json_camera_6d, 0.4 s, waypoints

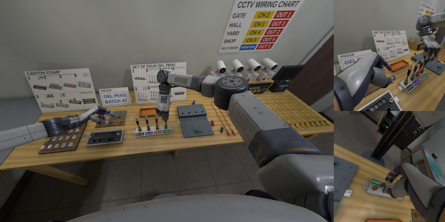R -6 30 664, -2 66 75, -10 75 -66, 17, tips 15 31 125, 23 62 126, 6 63 125, -10 40 66, -21 39 60. L -305 39 607, 72 36 59, -13 91 -40, 10, tips 15 -29 124, 15 -64 125, 7 -44 74, -10 -40 66, -21 -39 60. Base. Head -7 49. Camera 656, 0 -66 -75
{"right": {"position": [-0.006, 0.030, 0.664], "rotation": [0.995, 0.090, -0.052, -0.102, 0.745, -0.659], "gripper": 0.017, "thumb": [0.015, 0.031, 0.125], "index": [0.023, 0.062, 0.126], "middle": [0.006, 0.063, 0.125], "ring": [-0.010, 0.040, 0.066], "little": [-0.021, 0.039, 0.060]}, "left": {"position": [-0.305, 0.039, 0.607], "rotation": [0.678, -0.210, -0.704, -0.132, 0.908, -0.398], "gripper": 0.010, "thumb": [0.015, -0.029, 0.124], "index": [0.015, -0.064, 0.125], "middle": [0.007, -0.044, 0.074], "ring": [-0.010, -0.040, 0.066], "little": [-0.021, -0.039, 0.060]}, "base": [0.000, 0.000, 0.000], "head": [-0.120, 0.849]}

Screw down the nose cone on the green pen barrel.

{"right": {"position": [-0.006, 0.030, 0.664], "rotation": [0.924, -0.287, 0.253, 0.382, 0.695, -0.609], "gripper": 0.017, "thumb": [0.015, 0.031, 0.125], "index": [0.023, 0.062, 0.126], "middle": [0.006, 0.063, 0.125], "ring": [-0.010, 0.040, 0.066], "little": [-0.021, 0.040, 0.058]}, "left": {"position": [-0.305, 0.039, 0.607], "rotation": [0.683, -0.198, -0.703, -0.136, 0.911, -0.388], "gripper": 0.010, "thumb": [0.015, -0.029, 0.124], "index": [0.015, -0.064, 0.125], "middle": [0.006, -0.044, 0.073], "ring": [-0.010, -0.040, 0.066], "little": [-0.021, -0.039, 0.060]}, "base": [0.000, -0.001, 0.000], "head": [-0.119, 0.849]}
